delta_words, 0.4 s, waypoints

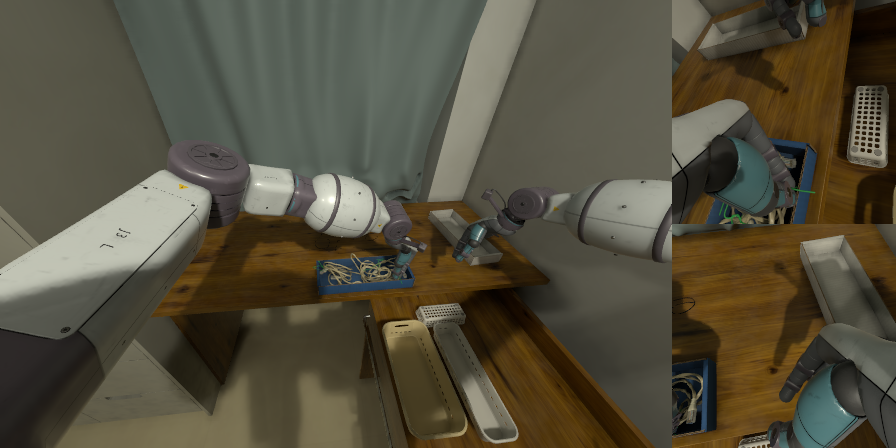R 406 514 544, -52 81 -26, 31 47 83, 13, tips 21 34 153, 23 81 155, 8 54 93. L 216 590 533, -15 97 -18, -68 -24 -70, 0, tips 20 -48 154, 26 -61 154, 9 -55 79. Base. Head 0 36. Camera 751, 0 58 81, 100 0 0

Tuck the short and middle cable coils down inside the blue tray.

R away 1 open 1t500500500i500501500m500500500 L left 2 away 3 tipaway 4 ccw 9 tipright 8t504471489i504520491m500499500 B500500500
